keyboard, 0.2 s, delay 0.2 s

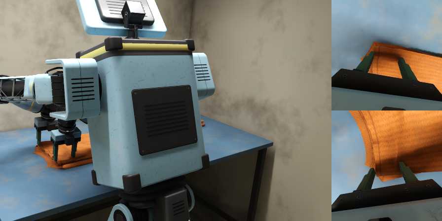R -377 595 1296, -11 99 13, 77 0 64, 66. L -501 598 1453, -11 98 14, 78 -1 63, 66. Base. Camera 1437, 2 27 96, 100 -8 0

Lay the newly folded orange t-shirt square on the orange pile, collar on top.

R> f6 L> d1 f7
